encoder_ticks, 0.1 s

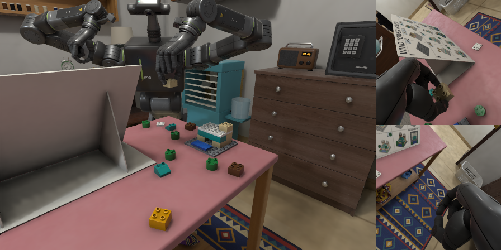R joints 151 60 -83 141 103 -113 107, 357 -240 233, 0 0 -100, 87 -50 -1, 0, tips 17 40 105, 19 54 107, 6 44 64, -10 42 57, -22 42 52. L joints 132 45 -94 98 107 -63 3, 566 123 210, 0 -1 -100, -63 78 -1, 15, tips 15 -26 124, 15 -67 125, 6 -45 63, -10 -43 56, -22 -42 51. Torso joints 102. Base. Camera 1223 198 317, -93 -3 -36, -3 100 0
3761,2729,1100,3655,3217,765,3261,0,17,40,105,19,54,107,6,44,64,-10,42,57,-22,42,52,3551,2564,975,3162,3269,1330,2080,15,15,-26,124,15,-67,125,6,-45,63,-10,-43,56,-22,-42,51,102,0,0,2048

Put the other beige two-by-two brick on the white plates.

3761,2729,1099,3655,3217,764,3261,0,19,56,95,22,39,97,6,44,66,-10,42,60,-21,40,54,3563,2676,962,3212,3266,1309,2056,0,19,-59,110,21,-34,110,6,-45,63,-10,-44,55,-22,-42,51,102,0,0,2048
